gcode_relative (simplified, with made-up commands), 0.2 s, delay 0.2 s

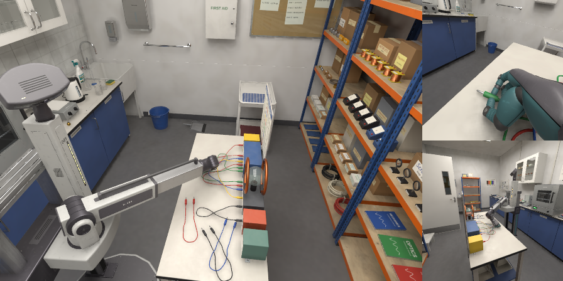R 492 587 -6, -45 -8 -89, -11 99 -3, 0, tips 21 37 103, 22 58 103, 7 33 77, -8 29 70, -16 30 60. Base. Camera 661 -631 1152, -5 81 -59, 100 6 1

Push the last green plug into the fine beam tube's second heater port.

G91 G1 X-0.4 Y0.1 Z19.3 A-0.1 B0.1 C-7.9 S0.0
M100 (thumb) -0.5 -1.7 1.1
M100 (index) -1.0 1.9 0.9
M100 (middle) 0.0 0.0 -1.3
M100 (ring) 0.1 0.0 -1.1
M100 (little) -0.2 0.5 -1.5
